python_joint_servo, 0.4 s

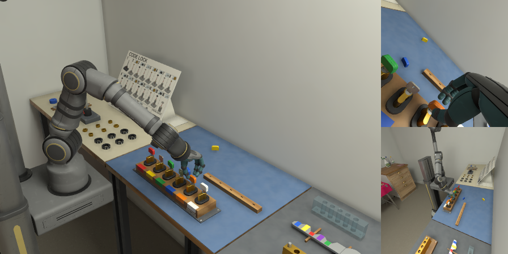R joints 48 15 -15 109 51 48 -91, 349 -324 103, 2 0 -100, 100 -6 2, 18, tips 13 24 104, 18 55 105, 4 54 105. Torso joints 511. Base. Camera -335 -1098 823, 58 67 -47, 75 -66 1
arm.servo_j([0.839, 0.254, -0.261, 1.896, 0.895, 0.838, -1.592])
arm.gripper.move(0.018)
arm.move_thumb(0.013, 0.024, 0.104)
arm.move_index(0.018, 0.055, 0.105)
arm.move_middle(0.004, 0.054, 0.105)
torso.move(0.511)
base.move(0.000, 0.000, 0.000)

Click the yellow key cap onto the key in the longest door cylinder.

arm.servo_j([0.808, 0.228, -0.255, 1.853, 0.843, 0.877, -1.522])
arm.move_thumb(0.013, 0.024, 0.105)
arm.move_index(0.018, 0.055, 0.106)
arm.move_middle(0.003, 0.054, 0.105)
